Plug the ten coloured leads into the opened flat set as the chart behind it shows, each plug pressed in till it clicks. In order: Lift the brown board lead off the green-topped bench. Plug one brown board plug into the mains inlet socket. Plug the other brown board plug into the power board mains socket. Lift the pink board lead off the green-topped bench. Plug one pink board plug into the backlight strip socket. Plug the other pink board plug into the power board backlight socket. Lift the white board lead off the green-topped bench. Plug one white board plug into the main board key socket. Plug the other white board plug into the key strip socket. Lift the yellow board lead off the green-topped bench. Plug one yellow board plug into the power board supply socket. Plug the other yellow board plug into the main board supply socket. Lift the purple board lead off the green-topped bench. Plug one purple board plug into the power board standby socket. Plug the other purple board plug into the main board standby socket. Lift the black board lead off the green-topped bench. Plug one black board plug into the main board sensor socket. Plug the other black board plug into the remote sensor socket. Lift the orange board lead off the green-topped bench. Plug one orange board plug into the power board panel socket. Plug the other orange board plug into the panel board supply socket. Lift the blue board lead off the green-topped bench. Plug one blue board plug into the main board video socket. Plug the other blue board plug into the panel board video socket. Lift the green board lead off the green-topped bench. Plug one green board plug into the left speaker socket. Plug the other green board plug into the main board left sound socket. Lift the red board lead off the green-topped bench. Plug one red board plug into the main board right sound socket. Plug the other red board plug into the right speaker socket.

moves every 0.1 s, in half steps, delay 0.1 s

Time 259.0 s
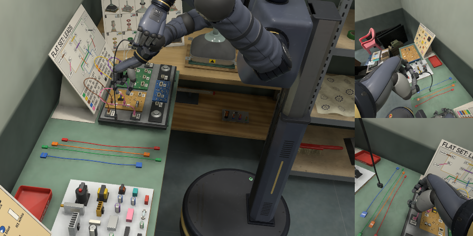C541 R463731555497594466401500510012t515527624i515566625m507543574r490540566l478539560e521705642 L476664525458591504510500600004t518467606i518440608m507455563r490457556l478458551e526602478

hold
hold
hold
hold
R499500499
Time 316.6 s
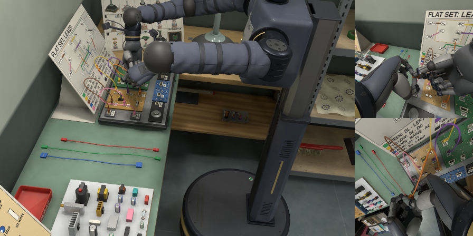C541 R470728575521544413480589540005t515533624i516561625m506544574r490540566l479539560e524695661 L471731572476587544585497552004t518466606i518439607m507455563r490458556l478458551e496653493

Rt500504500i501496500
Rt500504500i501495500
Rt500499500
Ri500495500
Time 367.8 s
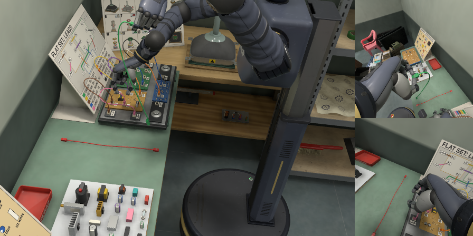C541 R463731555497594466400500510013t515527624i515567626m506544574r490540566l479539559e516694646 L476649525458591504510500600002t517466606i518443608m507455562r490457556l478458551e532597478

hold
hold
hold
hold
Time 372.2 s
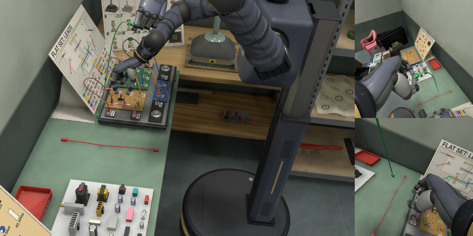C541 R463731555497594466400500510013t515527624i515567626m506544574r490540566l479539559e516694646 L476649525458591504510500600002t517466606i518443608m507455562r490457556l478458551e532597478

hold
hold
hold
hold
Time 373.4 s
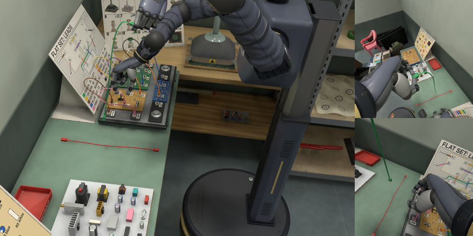C541 R463731555497594466400500510013t515527624i515567626m506544574r490540566l479539559e516694646 L476649525458591504510500600002t517466606i518443608m507455562r490457556l478458551e532597478

hold
hold
hold
hold
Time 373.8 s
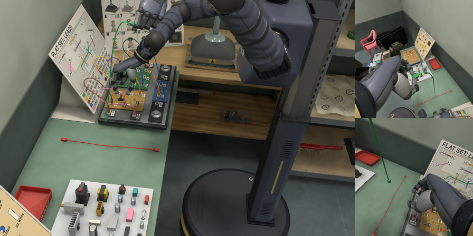C541 R463731555497594466400500510013t515527624i515567626m506544574r490540566l479539559e516694646 L476649525458591504510500600002t517466606i518443608m507455562r490457556l478458551e532597478

hold
hold
Lt501495499
hold
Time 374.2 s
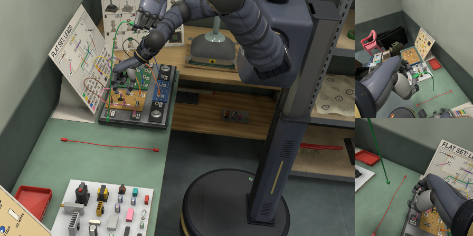C541 R463731555497594466400500510013t515527624i515567626m506544574r490540566l479539559e516694646 L476649525458591504510500600002t517466606i518443608m507455562r490457556l478458551e532597478

hold
hold
hold
hold
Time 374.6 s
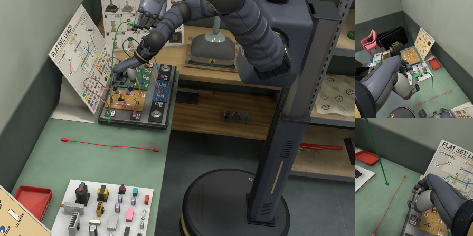C541 R463731555497594466400500510013t515527624i515567626m506544574r490540566l479539559e516694646 L476649525458591504510500600002t518466607i518443607m507455562r490457556l478458551e532597478

hold
hold
hold
hold
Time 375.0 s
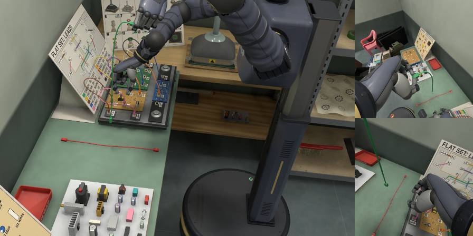C541 R463731555497594466400500510013t515527624i515567626m506544574r490540566l479539559e516694646 L476649525458591504510500600002t518466607i518443607m507455562r490457556l478458551e532597478

hold
hold
hold
hold
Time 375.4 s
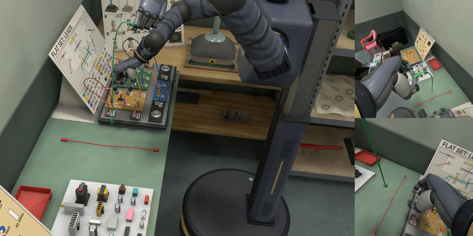C541 R463731555497594466400500510013t515527624i515567626m506544574r490540566l479539559e516694646 L476649525458591504510500600002t518466607i518443607m507455562r490457556l478458551e532597478

hold
hold
hold
hold
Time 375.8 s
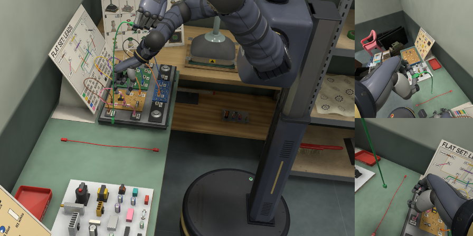C541 R463731555497594466400500510013t515527624i515567626m506544574r490540566l479539559e516694646 L476649525458591504510500600002t518466607i518443607m507455562r490457556l478458551e532597478

hold
hold
hold
hold
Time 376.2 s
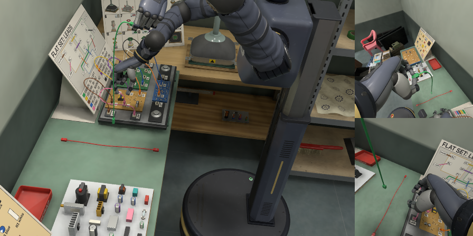C541 R463731555497594466400500510013t515527624i515567626m506544574r490540566l479539559e516694646 L476649525458591504510500600002t518466607i518443607m507455562r490457556l478458551e532597478

hold
hold
R500500497
R496506487
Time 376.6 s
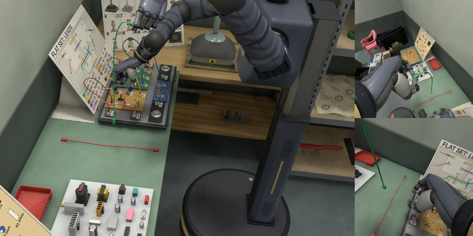C541 R463731555497594466400500510013t515527624i515567626m506544574r490540566l479539559e516694645 L476649525458591504510500600002t518466607i518443607m507455562r490457556l478458551e532597478

R494514473
R491524451500502500500
R485532435503504500500e487508431
R483536421503504500500e488506414 Lt500494497
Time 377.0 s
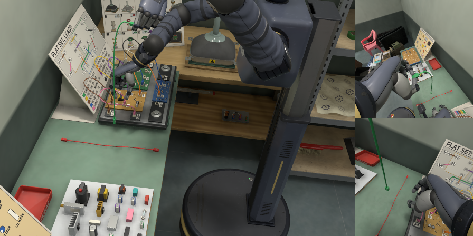C541 R462735547497594466401500511013t515527624i515566626m506544574r490540566l479539559e514696635 L476649526458591504510500600002t518466607i518443607m507455562r490457556l478458551e532597478

R482530417501504501500e491506409
R488520430e494502425
R493506450501502501500e493488447
R497498473e492480470
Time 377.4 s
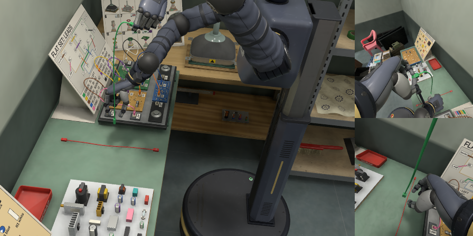C541 R458741531496595468401500513013t515527624i515566626m506544574r490540566l479539559e512695619 L476650525458591504510500600001t518466607i518443607m507455562r490457556l478458551e532597478

R499498487e492482488
hold
hold
hold
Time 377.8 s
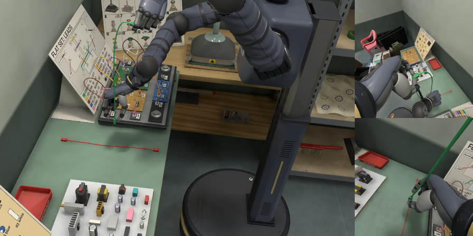C541 R458740529495595468401500513013t515527624i515566626m506544574r490540566l479539559e511693618 L476649525458591504510500600001t518466607i518443607m507455562r490457556l478458551e532597478

hold
R500500500
Rt500503500i501494499
R504500499500494500500t500504500i501493499
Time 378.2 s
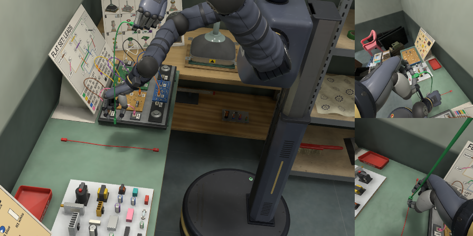C541 R458740529495595468401500513013t515527624i515566626m506544574r490540566l479539559e511693618 L476649525458591504510500600001t518466607i518443607m507455562r490457556l478458551e532597478

R508500500500492500500
R507500502500494500500t500503500i500496500
Rt500503500i500497500
Rt500503500i500496500
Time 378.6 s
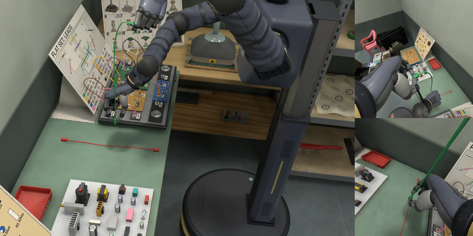C541 R459740529497595468400499509005t515531624i516559625m506544574r490540566l479539559e511693619 L476649525458591504510500600001t518466607i518443607m507455562r490457556l478458551e532597478

Rt499504500i500496500
Ri500496500
Rt500504500i501496500
Rt501502499i501498499
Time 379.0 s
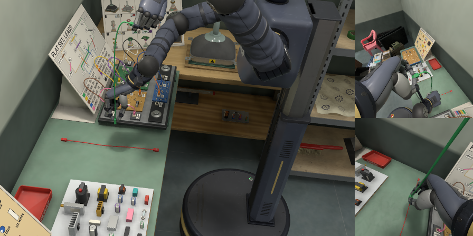C541 R459741529497595468400500509000t515534624i516555626m506544574r490540566l479539559e511693619 L476649525458591504510500600001t518466607i518443607m507455562r490457556l478458551e532597478

Rt501506498i501494497m500500498r500501498l500501499
R501500501t501510497i501490496m500500497r500500497l501500497 L501502501500502500500
R514498512t501510497m500500497r500500497l501501497 L504516504501508499500
R530496527t501510497m500500497r500500497 L507536510503516497500
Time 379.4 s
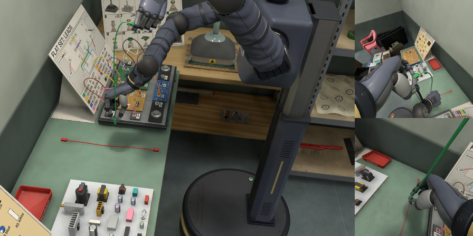C541 R459740529497595468400499509000t515536624i516554625m506544572r490540564l479539557e512693620 L476650526458591505511500599001t518466607i518443607m507455562r490457556l478458551e532598477

R551494548t501510497i502490496m500500497r500500497l500500498 L508560517506528497500
R567492566m500500497r500500497l500500498e511508579 L511582525509538495500e485528471
R581492578500502500500m500500497r500500497l500500498e518506589 L514600531510544493500e479536468
R590490586e525508593 L515610532510548493500e471548467
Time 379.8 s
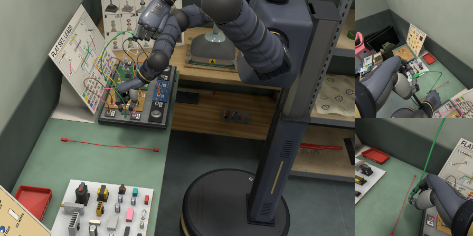C541 R471739540496595468400499509000t515536624i517554625m506544568r490540560l479540554e514695636 L479665530464591518533495594001t518466607i518443607m507455562r490457556l478458551e528604472

R594490587m500500497r500501497l500501498e532508595 L515614532510552493500e468556467
R593490589499500499500e537504593 L514614533512552492500e468560470
R593492589m500500497l500501498e543502590 L514614533512552492500e466566471
R589494590500502500500r499501499e549500588 L514614533510552493500e466572474
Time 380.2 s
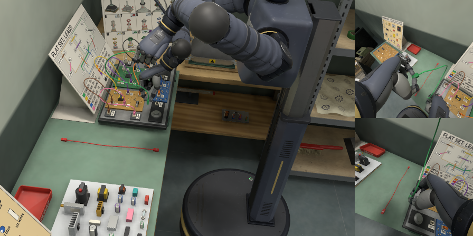C541 R491736559495594467401499510000t515536624i517554625m506544565r491541557l479541552e522697656 L482690539479591537565485574001t518466606i518443607m507455562r490457556l478458551e521617466

R570502587e555496585 L514614533512552495500e467576478
R546516585t501511497m500501499r499501499l500501499e560490585 L512616535513552494500e467592476
R510538580e565486581 L512616535512552492500e473606476
R476558575e561484569 L511612533510550493500e479614476
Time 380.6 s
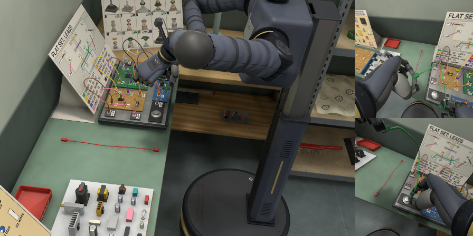C541 R504738578495594467401498511000t515536624i517554625m506545563r490542556l478542551e535695674 L486715547501588548588476542001t518466606i518443607m507455562r490457556l478458551e513636461

R455578564500500500500e550492547 L507592526509540495500e485590486
R453588550e534504526 L505566517506528497500e493564493
R472580528e519516507 L502540511504518499500e499544493
R490560509e512522495 L500520506503508500500e503530495
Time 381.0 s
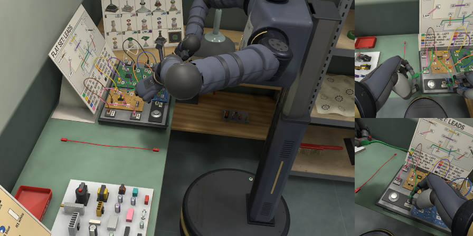C541 R496755591495594467401499511000t515536624i517554625m506545563r490542556l478542551e543695681 L489732552518585550594471515001t518466606i518443607m507455562r490457556l478458551e511651459

R500536500e505516493
R501518499 L499502499
hold
hold
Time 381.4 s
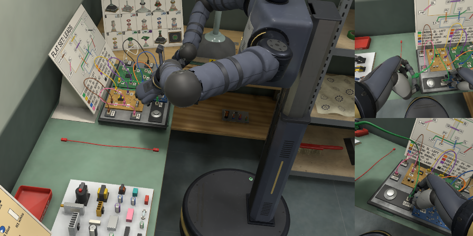C541 R496762591495594467401498511000t515536624i517554625m506545563r490542556l478542551e544698680 L489734553519584550595471513001t518466606i518443607m507455562r490457556l478458551e511653459

L500500500
hold
R500500500
hold
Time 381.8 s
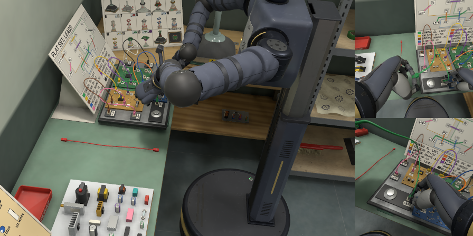C541 R495762591495594467401498511000t515536624i517554625m506545563r490542556l478542551e544698680 L489734553519584550595471513001t518466606i518443607m507455562r490457556l478458551e511653459

hold
R500504500499502501500
R500510500500506503500
R500510500
R501510499
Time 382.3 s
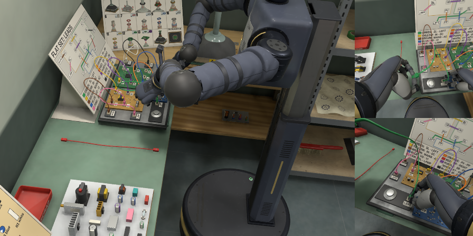C541 R495764591493594467401497514000t515536624i517554625m506545563r490542556l478542551e545699679 L489734553519584550595471513001t518466606i518443607m507455562r490457556l478458551e511653459

R500510500
R501510501 L500500500500502500500
R501508501
R500508500
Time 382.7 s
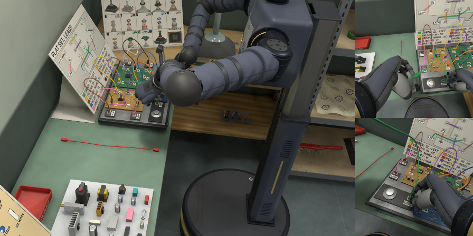C541 R495765591492594467401497514000t515536624i517554625m506545563r490542556l478542551e545700679 L489734553519584550595471512001t518466606i518443607m507455562r490457556l478458551e511653459

hold
hold
hold
R501510501t502516494i503484494r500501500
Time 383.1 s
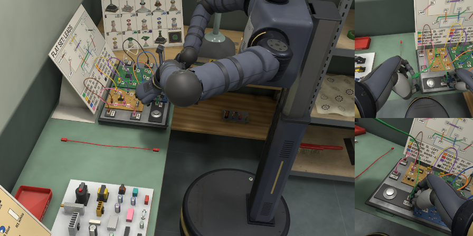C541 R495765591492594467401497514000t515536624i517554625m506545563r490542556l478542551e545700679 L489734553519584550595471512001t518466606i518443607m507455562r490457556l478458551e511653459

R501514501t502520492i503481491
R501518501i502480491
R501520501
R501522501
